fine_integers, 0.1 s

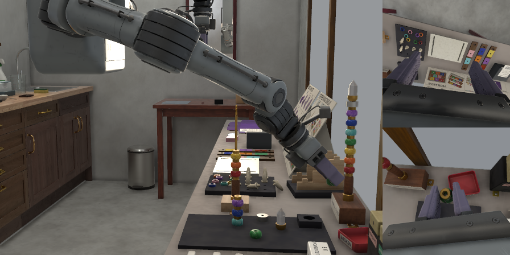R 640 -189 949, 69 13 -71, 21 -98 2, 27. L 296 445 1233, 0 0 -100, 0 100 0, 94. Base. Camera 409 -1334 1242, -9 98 -15, 100 9 0
63980,-18890,94874,-28306,-3096,-11693,2662,29555,44543,123340,-4,31415,9,9400,0,0,0

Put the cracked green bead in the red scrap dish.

66155,-20866,92374,-28553,-2368,-11787,0,29542,44547,123337,-3,31417,2,9400,-18,-8,-6
